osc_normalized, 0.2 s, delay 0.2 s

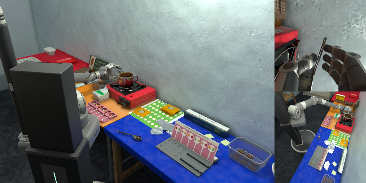R 923 9 193, 70 -71 0, 14 14 98, 14, tips 0 -20 176, 30 17 178, 0 17 178, -30 17 178. Base. Camera -798 -481 917, 87 17 -46, 19 -98 -1

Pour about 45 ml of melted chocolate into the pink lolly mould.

[0.000, 0.000, 0.000, 0.000, 0.000, 0.000, 1.00, 0.000, 0.021, 0.000, 0.000, -0.018, 0.000, 0.000, -0.018, 0.000, 0.000, -0.018, 0.000, 0.000, 0.000, 0.000]
